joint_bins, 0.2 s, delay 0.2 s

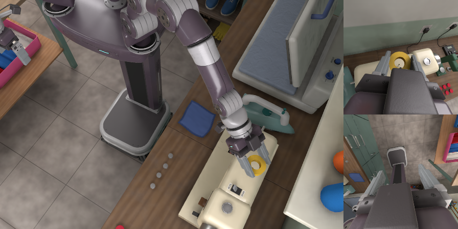R joints -11 9 -9 126 0 53 11, 354 -129 1297, 0 0 -100, 0 -100 0, 94. L joints 64 20 35 75 -3 -1 3, 327 735 1256, 34 69 -64, 90 -44 0, 55. Torso joints 916. Camera 647 612 2099, -38 -19 -91, -46 89 0

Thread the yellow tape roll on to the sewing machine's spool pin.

128 128 128 128 128 128 128 255 128 132 132 125 136 124 120 128 128
